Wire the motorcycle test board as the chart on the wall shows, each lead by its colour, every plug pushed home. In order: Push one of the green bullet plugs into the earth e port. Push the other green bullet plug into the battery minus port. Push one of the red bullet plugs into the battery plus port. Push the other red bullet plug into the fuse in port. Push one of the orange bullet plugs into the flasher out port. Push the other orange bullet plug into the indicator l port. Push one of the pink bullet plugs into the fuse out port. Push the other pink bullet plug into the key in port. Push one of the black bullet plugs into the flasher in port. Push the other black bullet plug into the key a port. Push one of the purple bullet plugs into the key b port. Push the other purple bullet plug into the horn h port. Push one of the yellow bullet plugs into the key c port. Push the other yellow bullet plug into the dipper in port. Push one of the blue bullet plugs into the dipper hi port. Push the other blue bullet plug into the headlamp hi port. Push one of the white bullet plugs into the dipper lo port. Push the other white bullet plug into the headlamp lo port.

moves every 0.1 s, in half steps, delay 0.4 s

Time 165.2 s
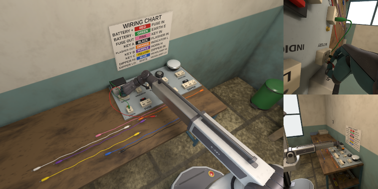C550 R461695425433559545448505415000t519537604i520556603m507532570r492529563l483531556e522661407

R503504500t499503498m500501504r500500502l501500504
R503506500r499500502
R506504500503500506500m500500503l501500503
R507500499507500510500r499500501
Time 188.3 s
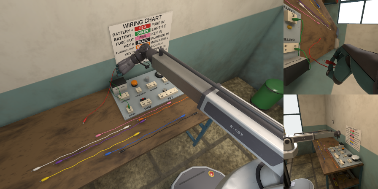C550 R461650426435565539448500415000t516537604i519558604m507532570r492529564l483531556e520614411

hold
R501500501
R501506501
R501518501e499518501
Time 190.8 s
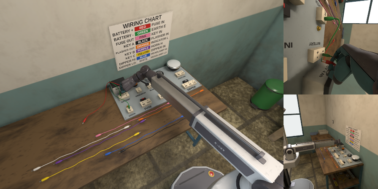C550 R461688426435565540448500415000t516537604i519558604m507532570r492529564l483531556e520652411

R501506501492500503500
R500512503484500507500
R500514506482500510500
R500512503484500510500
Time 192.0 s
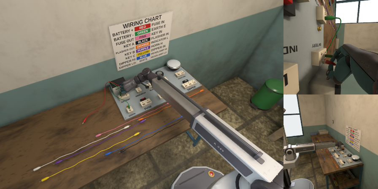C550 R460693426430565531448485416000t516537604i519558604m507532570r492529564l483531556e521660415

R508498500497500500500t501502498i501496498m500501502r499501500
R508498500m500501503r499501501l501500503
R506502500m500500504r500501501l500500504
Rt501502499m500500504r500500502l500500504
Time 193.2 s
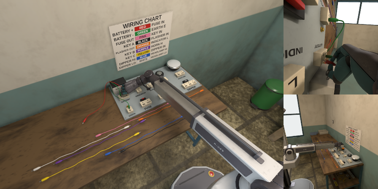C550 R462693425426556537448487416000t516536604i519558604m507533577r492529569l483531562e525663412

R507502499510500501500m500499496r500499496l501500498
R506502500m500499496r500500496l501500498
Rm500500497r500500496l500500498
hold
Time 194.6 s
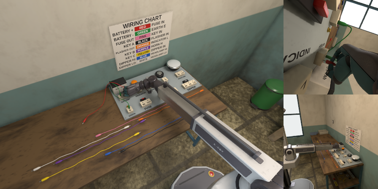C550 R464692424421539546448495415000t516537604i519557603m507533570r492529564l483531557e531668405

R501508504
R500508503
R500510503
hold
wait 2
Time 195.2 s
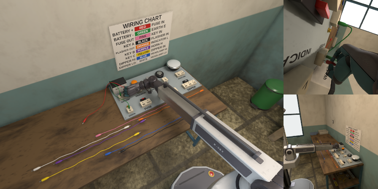C550 R464693424420539546448495415000t516537604i519557603m507533570r492529564l483531557e531668405

Rt503519486i504481485m500500501r500500499
Rt504524481i505477480
Ri506477479m500499500
R501504504t505525481m500500499
R501506504
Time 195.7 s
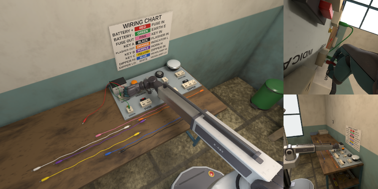C550 R464694424421539546448495415000t516537604i519557603m507533570r492529564l483531557e531669405

R500510506
R500512506
R501514507t507525479i505479482
R500518508
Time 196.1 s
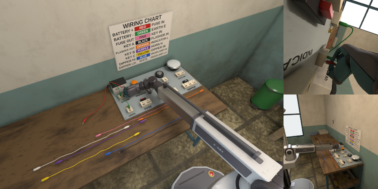C550 R464694424420539546448495415000t515538603i520556603m507532571r492529564l483531557e530669405

R500520508
R499520507
R499522507
R500522508
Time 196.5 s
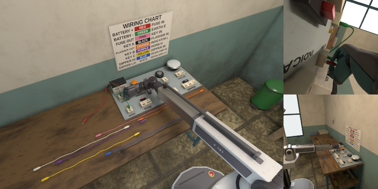C550 R464694423420539546448495415000t513538604i520555601m507533570r492529564l483531557e530670405

R500520508
R500520508
hold
hold
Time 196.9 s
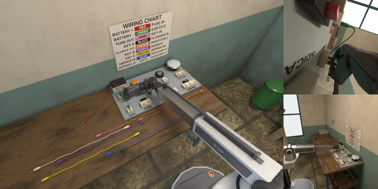C550 R464695423420539546448495415000t511539604i520556601m507533570r492529564l483531557e530671405

hold
R500508503t510523481i504480485l501500500
R501502501501500499500t510519485i504483488m500500499r500500498l501500499
R501500501497500492500t509515489i503486492
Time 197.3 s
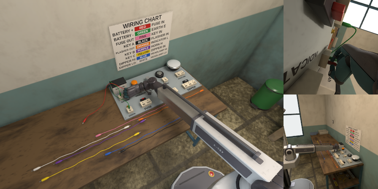C550 R464696424421540546448494415000t510539604i520556601m507533570r492529564l483531557e530672405

R501500501493500484500t507511492i501490495
R500496503489498480500t506508494i501493497
R499494501487498479500t505506495i500494497
R500496503491500486500t504504496i499495498
Rt504503497i501496498m500500501r499500500l501500502
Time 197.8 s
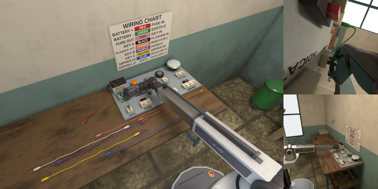C550 R464696424422542546448495415000t512538605i519556602m507532569r492529563l483530556e530670405

Rt503502498m500500503r499501502l501500504
Ri500496498m500501506r499501504l501501505
Rm500501506r499501504l501501505
Rm500501505l501501504
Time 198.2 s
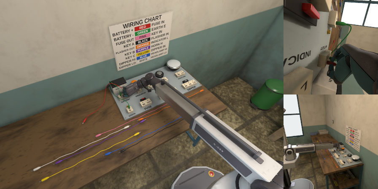C550 R464696424428556541448495415000t514537605i519557603m507532569r493529563l483530556e527664407

R501500499
Rm500500502r500500501l501500503
hold
R500498500
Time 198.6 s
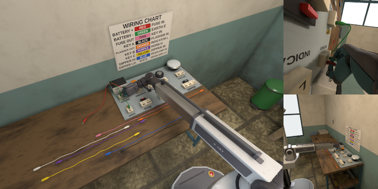C550 R464696424428556541447496415000t515536605i519557603m507533574r492530567l483531560e526664407

hold
hold
Rt500501499i500498499
Rt499500500i500501500r500500499l500500499
Rt500499500r500500499l500500499
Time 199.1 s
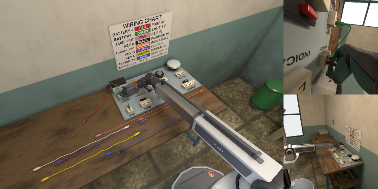C550 R464696424428556541447496415000t515536605i519557603m507533578r492530570l483531563e526664407

Rr499500500l501500500
Rt501499499i500501500r500500501l500500501
Rt500498499
Rt500494501i499505501
Rt501494499i499505501m500501503r500501503l500500504
Rt501497499m499502507r500500504
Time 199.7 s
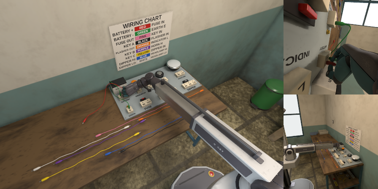C550 R464696423428556541448495415000t515535605i519559604m507533578r492530571l482531562e526664407

Rt502501499m499502507r499500504l501500504
R508496497499500499500r499501503l500501502
R520490491m500501503r500501503l500501502
R528472486497498497500m500501502r500501502l500501502
R535446482494498492500l500501503
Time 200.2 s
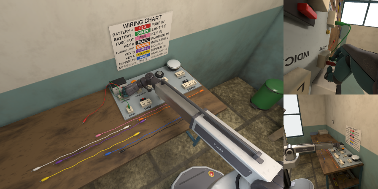C550 R464696423428556541447495415005t516529604i518564605m507534581r492530574l482530565e526664407

R532430484493500490500m500501501
R524426490493500490500l500501502
R511444497494500492500
R504472501
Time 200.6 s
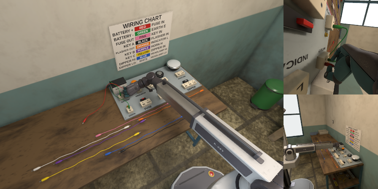C550 R467693421429557540448495415004t517531604i518564605m506535586r491531577l482531568e529661406

hold
hold
hold
hold
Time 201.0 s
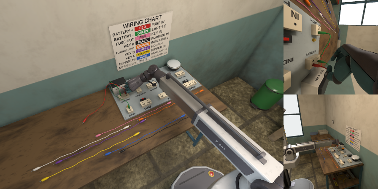C550 R472680419433564538448495415004t518531604i518564605m506536587r491532578l482532570e532646404

R501488501
R499474499
R486458492
R475450483
R465450476
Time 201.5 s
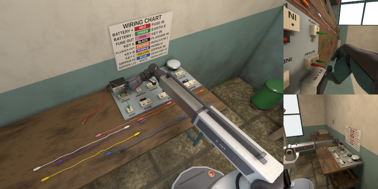C550 R472679419433565537448495415004t518531604i518564605m506536587r491532578l482532570e532645404

R462456476
R476474484
R492490494
hold
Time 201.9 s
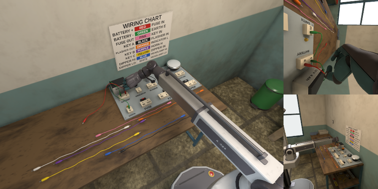C550 R469671417433565537447495415004t518531604i518564605m506536587r491532578l482532570e529639403

hold
B500501500
B502508500
B506521500
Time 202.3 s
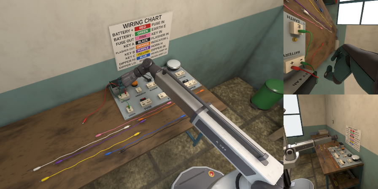C550 R464665413434565538447495415004t518531604i518564605m506536587r491532578l482532570e524633400

B510536500
B512547500
B514553501
B515554501
B514550500
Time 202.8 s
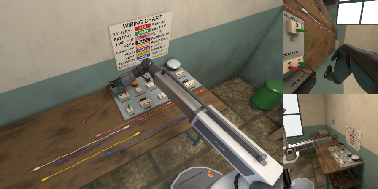C550 R462664413433564537448495415004t518531604i518564605m506536587r491532578l482532570e520633399

B511542500
B507529500
B503514500
hold
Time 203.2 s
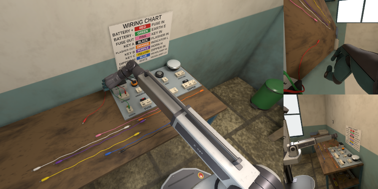C550 R437665409433565537448495415004t518531604i518564605m506536587r491532578l482532570e498633395

hold
hold
hold
R494500494496510490500
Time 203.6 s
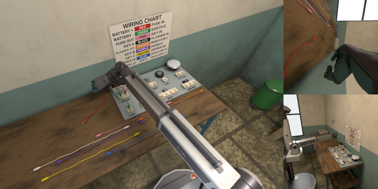C550 R423665407434565537448495415004t518531604i518564605m506536587r491532578l482532570e485633393

R491498489490522482500
R487498484486532475500
R484500482483536472500
R482498479479538470500
